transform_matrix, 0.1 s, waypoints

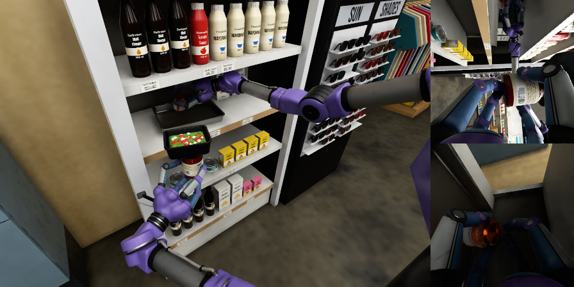R 942 -451 1029, 92 32 -24, 40 -72 56, 47, tips 0 -49 178, 19 0 174, 0 18 174, -26 5 176. L 640 -98 935, 0 -99 14, 71 10 70, 46, tips 0 56 178, 9 0 177, -1 -10 177, -56 -2 178. Camera 318 336 1446, 38 -71 -59, -89 -46 -2
right matrix: -0.002 0.402 0.916 0.942 0.610 -0.725 0.320 -0.451 0.792 0.560 -0.243 1.029; gripper: 0.047; thumb: 0.000 -0.049 0.178; index: 0.019 0.000 0.174; middle: 0.000 0.018 0.174; ring: -0.026 0.005 0.176
left matrix: 0.706 0.709 0.001 0.640 -0.098 0.099 -0.990 -0.098 -0.702 0.699 0.139 0.935; gripper: 0.046; thumb: 0.000 0.056 0.178; index: 0.009 0.000 0.177; middle: -0.001 -0.010 0.177; ring: -0.056 -0.002 0.178

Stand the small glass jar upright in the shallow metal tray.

right matrix: 0.009 0.393 0.920 0.952 0.610 -0.731 0.306 -0.457 0.792 0.558 -0.246 1.035; gripper: 0.033; thumb: 0.000 -0.043 0.176; ring: -0.019 -0.001 0.173
left matrix: 0.707 0.707 0.004 0.639 -0.096 0.102 -0.990 -0.098 -0.700 0.700 0.140 0.936; gripper: 0.033; thumb: 0.000 0.031 0.169; index: -0.018 -0.001 0.156; middle: 0.000 0.017 0.156; ring: -0.025 0.013 0.167
